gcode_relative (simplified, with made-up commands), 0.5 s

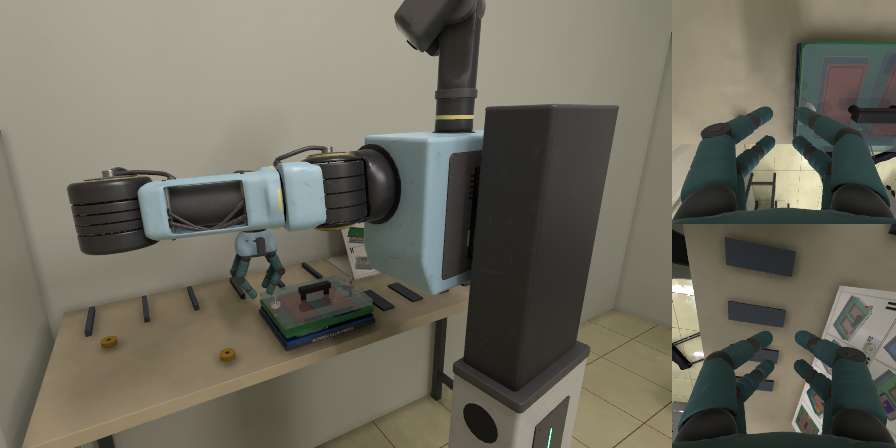R 358 -182 923, 0 0 -100, 100 5 0, 22, tips 18 -19 131, 19 19 131, -19 19 131, -19 -19 131. L 352 236 917, 0 0 -100, -13 -99 1, 22, tips 19 19 131, 19 -19 131, -19 -18 131, -19 18 131. Base. Camera -348 529 1267, 78 -56 -27, -59 -81 -1

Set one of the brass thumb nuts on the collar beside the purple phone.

T1 G91 G1 X0.0 Y0.0 Z0.0 A0.0 B0.0 C0.0 S22.1
T2 G91 G1 X54.5 Y96.6 Z-23.5 A0.0 B0.0 C0.0 S22.4
